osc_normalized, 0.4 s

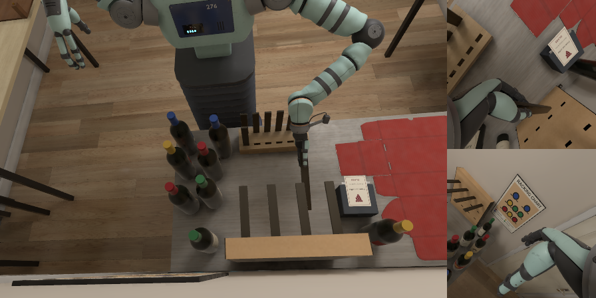R 329 -236 687, 0 0 -100, 100 0 0, 81, tips 13 -10 103, 18 89 104, 3 90 105. L 474 300 210, 99 -2 -17, 17 -1 99, 5, tips 13 -31 105, 17 -49 105, 4 -49 106. Base. Camera 797 129 1140, -39 -10 -91, 2 99 -12

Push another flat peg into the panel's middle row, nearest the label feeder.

[-0.001, 0.002, -0.001, 0.000, 0.000, 0.000, -1.00, 0.000, 0.000, 0.000, 0.000, 0.000, 0.000, 0.000, 0.000, 0.000, 0.201, 0.153, -0.031, 0.000, -0.429, -0.002, 1.00, 0.000, 0.000, 0.000, 0.000, 0.000, 0.000, 0.000, 0.000, 0.000, 0.000, 0.000, 0.000]
